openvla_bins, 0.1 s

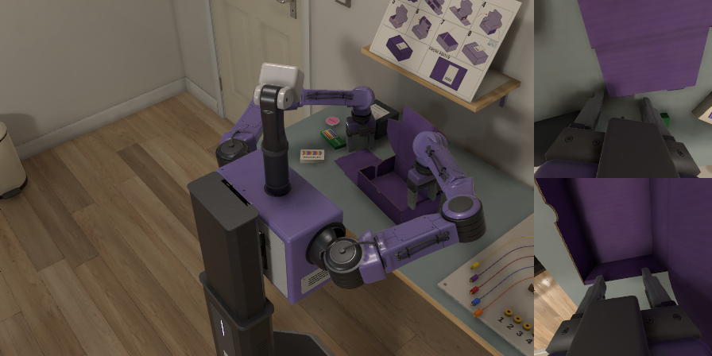R 471 66 1803, 6 75 66, 88 -35 32, 66. L 335 -115 2138, 6 75 66, -99 14 -7, 67. Base. Camera 2125, -6 -75 -65

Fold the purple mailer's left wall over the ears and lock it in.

128 128 128 128 128 128 179 129 129 126 128 128 128 180 128 128 128
